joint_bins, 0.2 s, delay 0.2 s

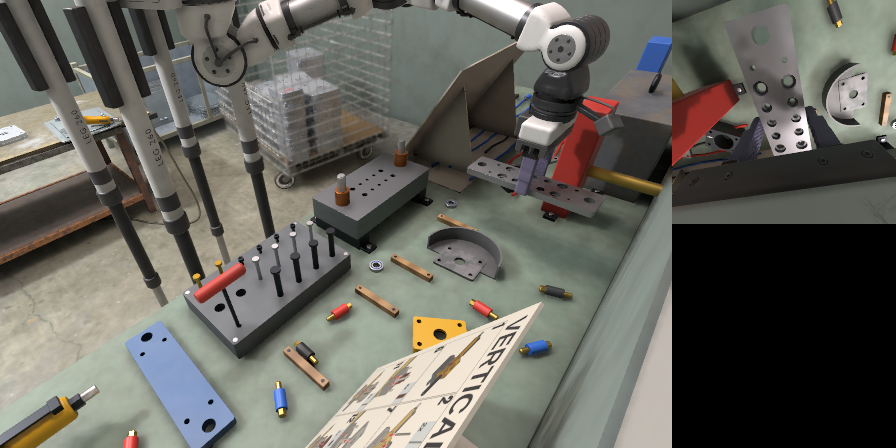R joints -37 111 114 71 62 77 -10, 863 59 974, 0 1 -100, -28 -96 -1, 58. Torso joints 669. Base. Camera 853 -600 1343, -41 67 -62, 87 48 -5

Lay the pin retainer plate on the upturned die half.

122 126 117 138 135 133 149 103 128 128 128 128
